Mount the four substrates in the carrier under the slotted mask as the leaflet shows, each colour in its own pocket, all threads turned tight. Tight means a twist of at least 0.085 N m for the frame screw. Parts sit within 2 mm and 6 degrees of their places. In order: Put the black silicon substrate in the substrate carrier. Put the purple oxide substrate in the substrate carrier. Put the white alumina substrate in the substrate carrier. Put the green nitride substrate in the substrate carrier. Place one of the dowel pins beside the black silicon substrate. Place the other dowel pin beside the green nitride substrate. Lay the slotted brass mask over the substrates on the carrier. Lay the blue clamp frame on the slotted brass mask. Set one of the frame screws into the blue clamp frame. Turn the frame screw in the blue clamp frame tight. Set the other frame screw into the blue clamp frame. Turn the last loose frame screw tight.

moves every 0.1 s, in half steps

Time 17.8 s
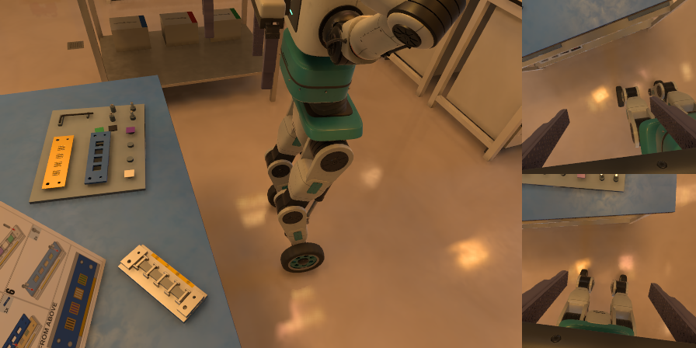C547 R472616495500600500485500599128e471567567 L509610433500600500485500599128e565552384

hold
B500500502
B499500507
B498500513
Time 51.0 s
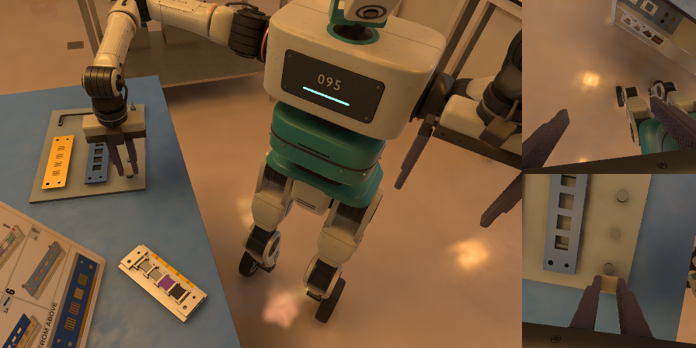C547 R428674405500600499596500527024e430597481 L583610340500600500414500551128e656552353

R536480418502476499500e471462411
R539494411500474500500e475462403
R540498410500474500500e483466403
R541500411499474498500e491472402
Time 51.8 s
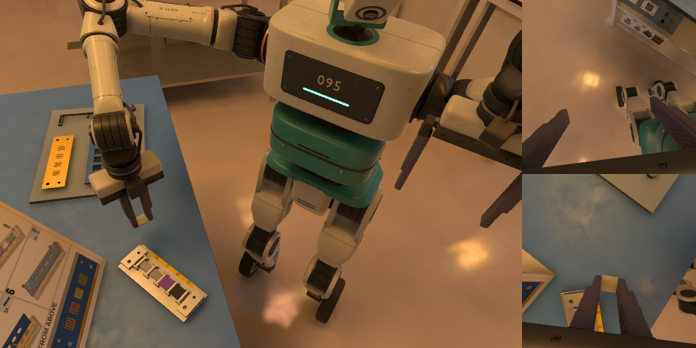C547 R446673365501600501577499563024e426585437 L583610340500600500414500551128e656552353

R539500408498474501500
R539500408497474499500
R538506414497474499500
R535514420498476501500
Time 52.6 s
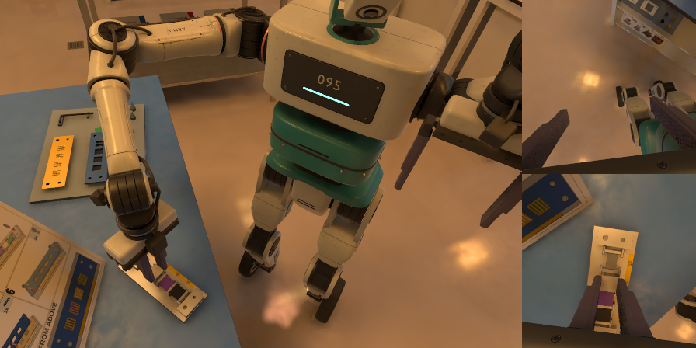C547 R457679339501600500559500581024e437589408 L583610340500600500414500551128e656552353

hold
hold
R498500501
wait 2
R498504501501500502500
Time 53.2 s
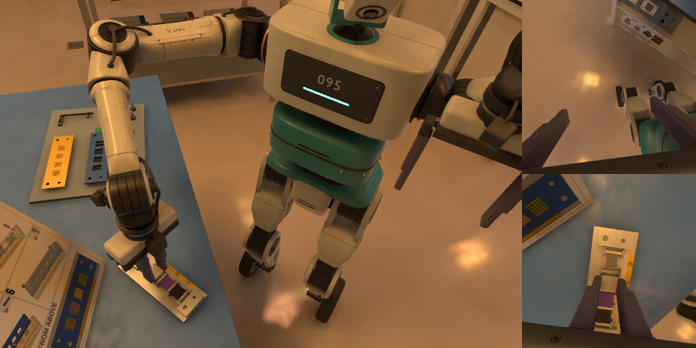C547 R457680339500600500559500581024e437590408 L583610340500600500414500551128e656552353

R498506501
R500508500
R500510500500500500510
R500508500500500500504
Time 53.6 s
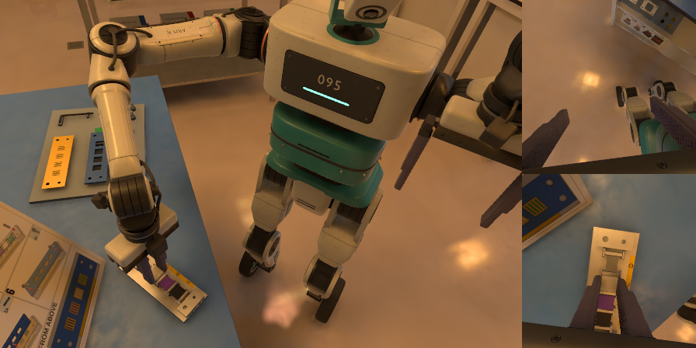C547 R457681339500600500559500581024e437590408 L583610340500600500414500551128e656552353

hold
hold
hold
hold
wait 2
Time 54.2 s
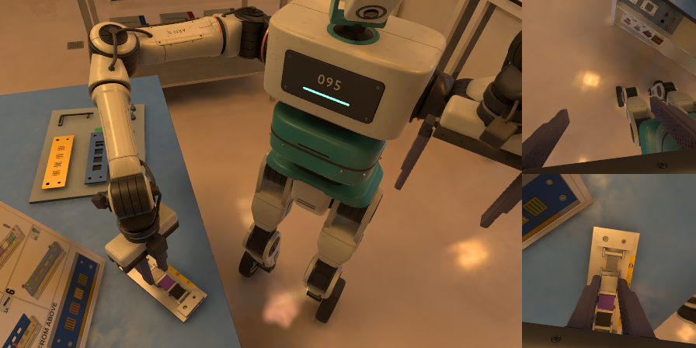C547 R457681339500600500559500581028e437590408 L583610340500600500414500551128e656552353

R499482506
R493462514
R476458540500506500500
R461468567500510500503
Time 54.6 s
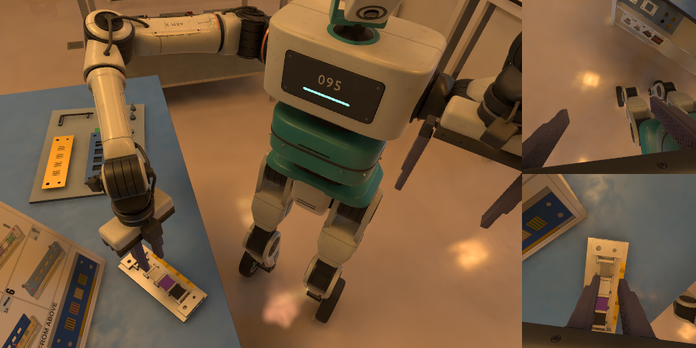C547 R454674346500600500561500579028e434587413 L583610340500600500414500551128e656552353

R452482583500512500500
R450494590500512500504
R450500590502512499500
R450500590502514499500e479502594
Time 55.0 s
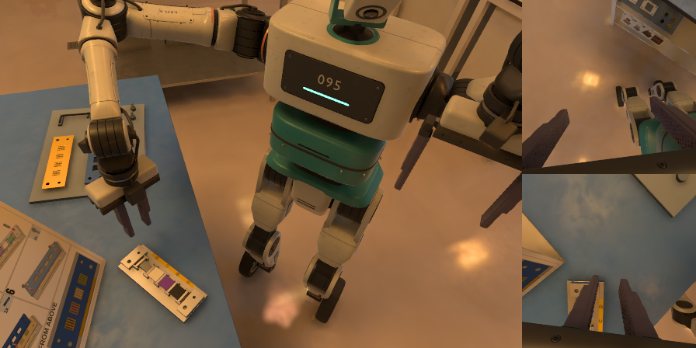C547 R442673365500600500568500573032e426586434 L583610340500600500414500551128e656552353

R448502591503514501500e486502594
R448502591501512502500e493508597
R450500590502512499500
R450500590502512499503
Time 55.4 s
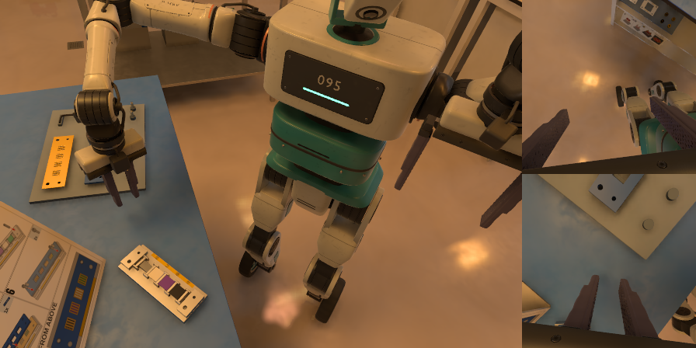C547 R431673386500600499575500566032e424588456 L583610340500600500414500551128e656552353

R450500590503514501500
R449500593501514502500
R448500591500512500500
R448500591502512499500
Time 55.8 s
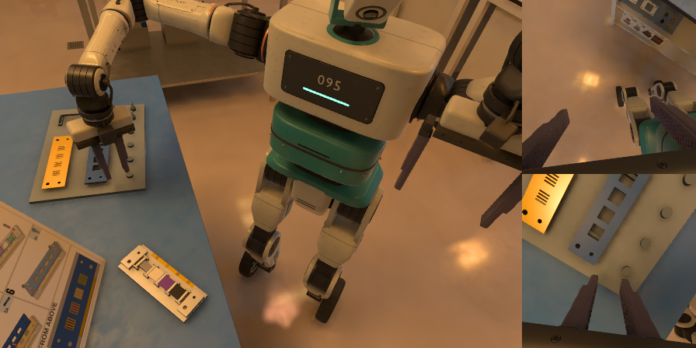C547 R420673406500600499581500558035e429595478 L583610340500600500414500551128e656552353

R448500591503512501500
R450502590501514502500
R450500590501514502500
R448500591503512501500
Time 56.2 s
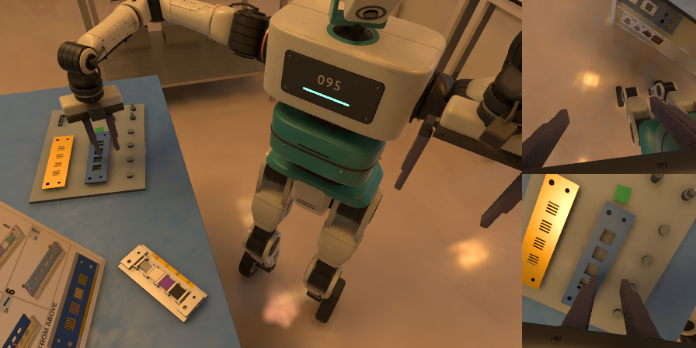C547 R408673426500600499587501550035e437602494 L583610340500600500414500551128e656552353

R449502588502512499500e536532543
R450502590502512499500
R450500587501512502500
R452502586501512502500
